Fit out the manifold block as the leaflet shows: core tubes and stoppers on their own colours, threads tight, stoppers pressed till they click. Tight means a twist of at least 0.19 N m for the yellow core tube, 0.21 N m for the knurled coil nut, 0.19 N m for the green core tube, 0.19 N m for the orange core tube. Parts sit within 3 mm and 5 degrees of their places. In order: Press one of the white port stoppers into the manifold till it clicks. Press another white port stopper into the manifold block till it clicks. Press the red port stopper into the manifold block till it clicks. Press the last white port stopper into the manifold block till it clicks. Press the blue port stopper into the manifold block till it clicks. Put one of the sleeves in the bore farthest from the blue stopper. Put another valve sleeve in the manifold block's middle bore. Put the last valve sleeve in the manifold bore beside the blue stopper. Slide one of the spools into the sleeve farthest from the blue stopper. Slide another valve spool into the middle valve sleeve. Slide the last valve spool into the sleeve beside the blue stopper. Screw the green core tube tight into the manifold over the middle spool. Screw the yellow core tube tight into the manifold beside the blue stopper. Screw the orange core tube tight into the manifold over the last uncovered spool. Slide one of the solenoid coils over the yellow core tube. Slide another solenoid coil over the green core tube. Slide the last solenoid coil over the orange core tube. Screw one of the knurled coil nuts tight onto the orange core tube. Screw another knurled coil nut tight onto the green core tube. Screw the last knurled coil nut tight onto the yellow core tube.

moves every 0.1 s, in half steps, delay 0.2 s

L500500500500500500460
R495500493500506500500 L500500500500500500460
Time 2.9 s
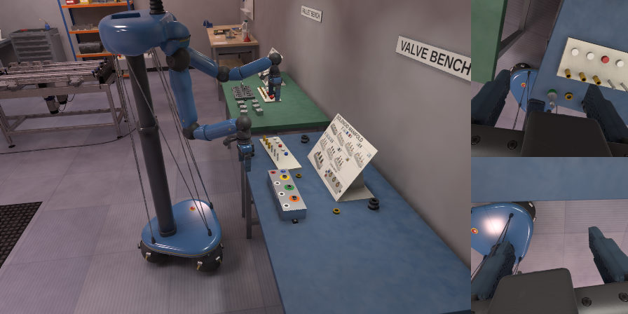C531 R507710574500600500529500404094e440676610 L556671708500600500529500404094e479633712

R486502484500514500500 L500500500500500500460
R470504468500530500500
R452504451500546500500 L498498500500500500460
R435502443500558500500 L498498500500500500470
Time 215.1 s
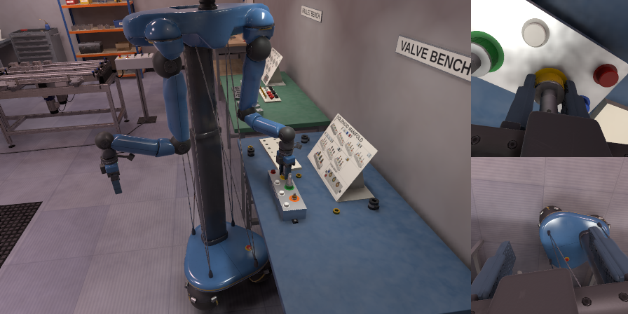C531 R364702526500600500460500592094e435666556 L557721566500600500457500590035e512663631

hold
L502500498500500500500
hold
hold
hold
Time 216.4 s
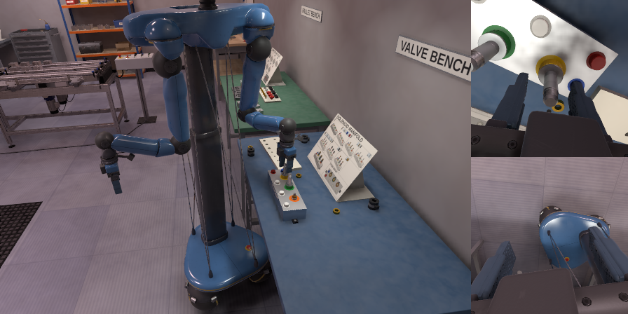C531 R364702526500600500460500592094e435666556 L557708565500600500457500590053e512663630

L526486499502480500500
L550502502502462500500
L572510505500448500500
L588510509500436500500
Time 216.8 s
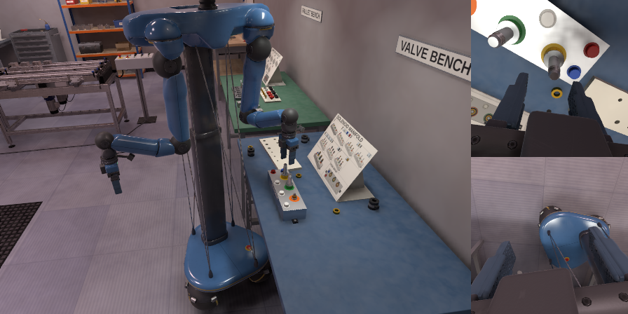C531 R364702526500600500460500592094e435666556 L560698565501600500450500586053e514664626

L593508516500428500500
L593506528500426500500
L590504540500426498500
L582502553502426498500
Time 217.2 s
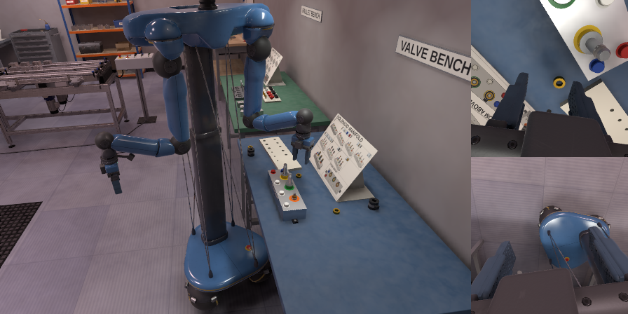C531 R364702526500600500460500592094e435666556 L578700567500600500416500554053e519666616

L570502566502426500500
L556502578500426500500
L543500586500426498500
L530500593502426498500
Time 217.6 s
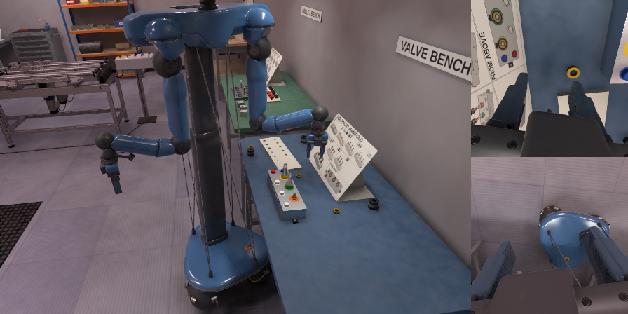C531 R364702526500600500460500592094e435666556 L596701578499600500400499501053e527666610

L520500597502426498500
L509500598502426500500
L503498599502426500500
L501498599502426500500
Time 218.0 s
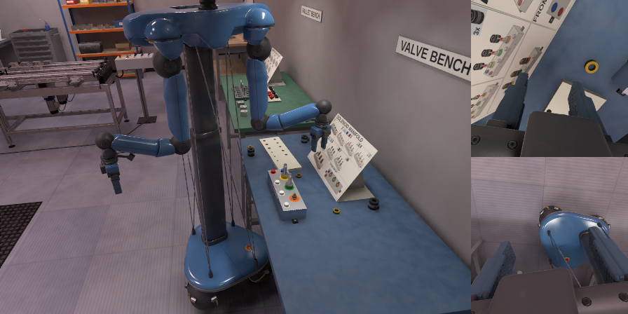C531 R364702526500600500460500592094e435666556 L604701598500600500415500447053e528666610

L499498599502424500500
L499500599502426498500
L501500599502426498500
L505498600500426500500
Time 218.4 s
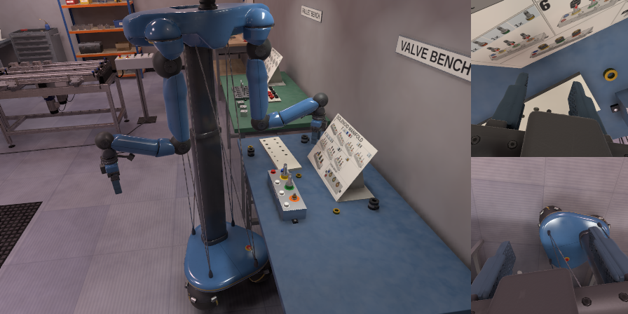C531 R364702526500600500460500592094e435666556 L604701620499600500458499409053e529666610

L509496598500426500500
L517496589502432500500
L521498575502440500500
L519498555502456500500
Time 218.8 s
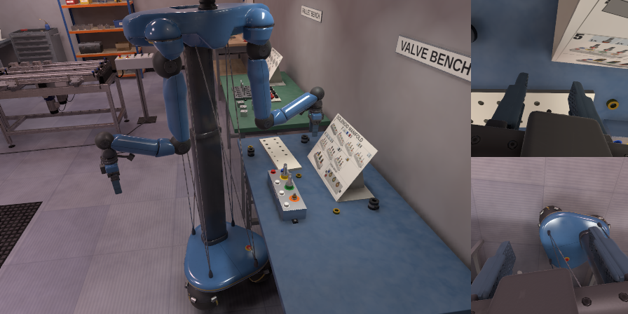C531 R364702526500600500460500592094e435666556 L605700642500600499513499401053e535666614

L514496534502472500500
L506496515
L501498504500496500500
hold
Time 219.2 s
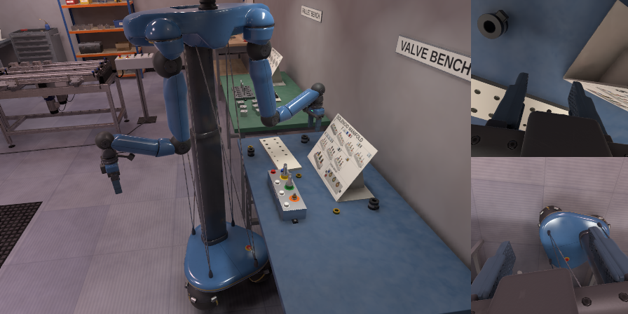C531 R365702526500600500460500592094e435666556 L609700655500600500546500411053e542664619

hold
L500502500
R500508500e500508500 L500510500e500510500
R500524500e500524500 L500524500e500524500
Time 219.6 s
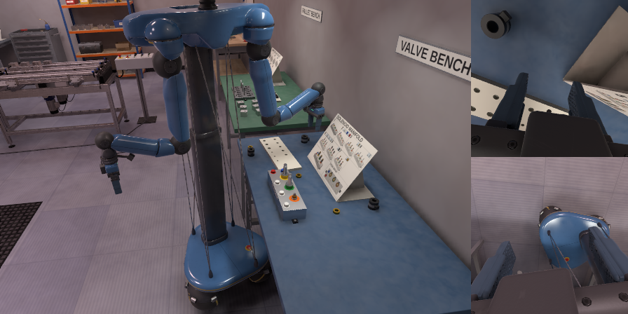C531 R364702526500600500460500592094e435666556 L610700655500600500548500412053e543664619

R500538500e500536500 L500538500e500538500
R500548500e502542500 L500548500e498542498
R500550500e502542500 L500548500e498542498
R500544500e502540500 L500544500e498540500
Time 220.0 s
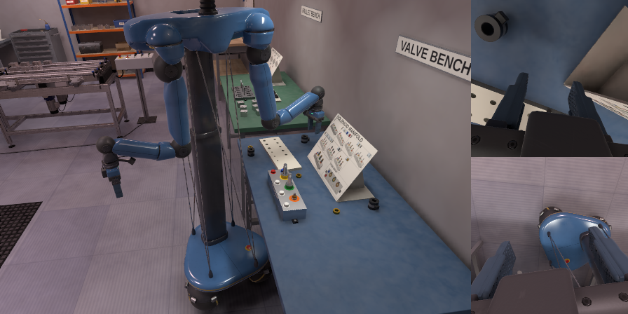C531 R364709526500600500460500592094e435671556 L610706655500600500548500412053e543669619

R500540500e502540500 L500540500e498540500
R500540500e500540500 L500538500e500540500
R500538500e500540500 L500538500e500540500
R500532500e498540500 L500532500e502540500
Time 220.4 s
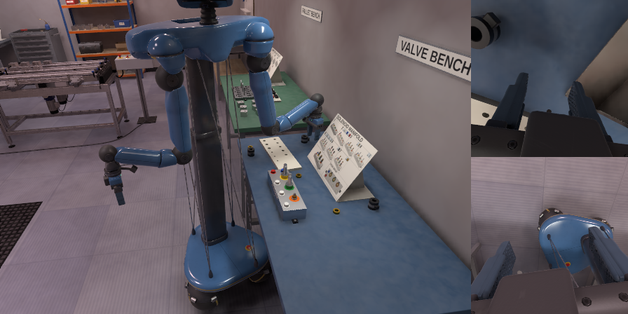C531 R364719526500600500460500592094e435680556 L610716655500600500548500412053e542678619

R500520500e496534498 L500520500e504534501
R500506500 L500506500
hold
hold
